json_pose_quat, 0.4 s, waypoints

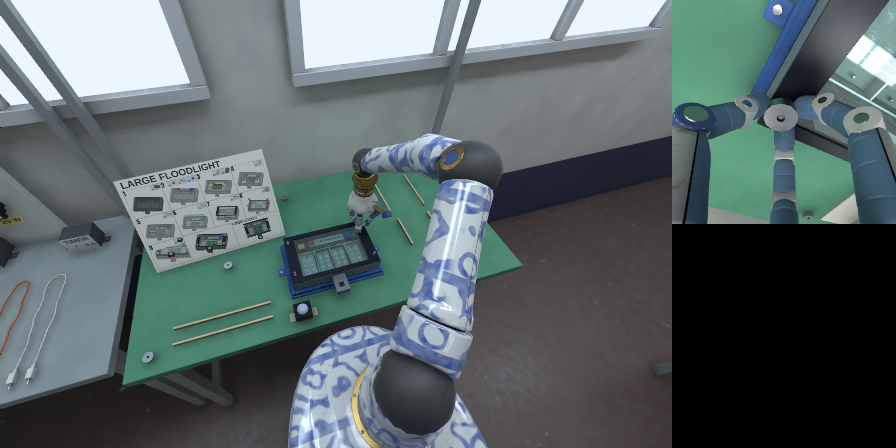R 566 -124 881, 0 -1 -100, 1 100 -1, 20, tips 0 -21 146, 14 10 146, -13 8 146. Base. Camera 14 129 1604, 61 -19 -77, -29 -96 0
{"arm": {"position": [0.566, -0.124, 0.881], "rotation": [0.001, -0.006, -1.000, 0.003], "gripper": 0.020, "thumb": [0.000, -0.021, 0.146], "index": [0.014, 0.010, 0.146], "middle": [-0.013, 0.008, 0.146]}, "base": [0.000, 0.000, 0.000]}

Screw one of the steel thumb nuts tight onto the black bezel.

{"arm": {"position": [0.565, -0.127, 0.883], "rotation": [0.001, -0.463, -0.886, 0.006], "gripper": 0.005, "thumb": [0.000, -0.011, 0.142], "index": [0.005, 0.000, 0.140], "middle": [-0.001, -0.001, 0.139]}}
